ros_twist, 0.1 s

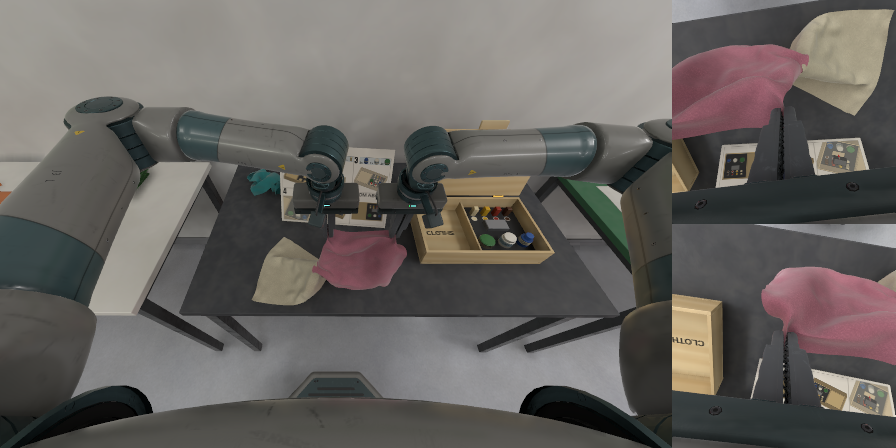R 490 -150 280, 14 0 -99, 0 100 0, 3. L 490 19 281, 14 0 -99, 0 100 0, 2. Base. Head 0 52. Camera 132 -1 772, 61 0 -79, 0 -100 0

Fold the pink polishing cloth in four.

right_twist: {linear: {x: 0.000, y: 0.000, z: 0.000}, angular: {x: 0.00, y: 0.00, z: 0.00}}
right_gripper: {position: 0.006}
left_twist: {linear: {x: 0.000, y: 0.000, z: 0.000}, angular: {x: 0.00, y: 0.00, z: 0.00}}
left_gripper: {position: 0.000}
cmd_vel: {linear: {x: 0.000, y: 0.000}, angular: {z: 0.00}}
head: {pan: 0.00, tilt: 0.00}
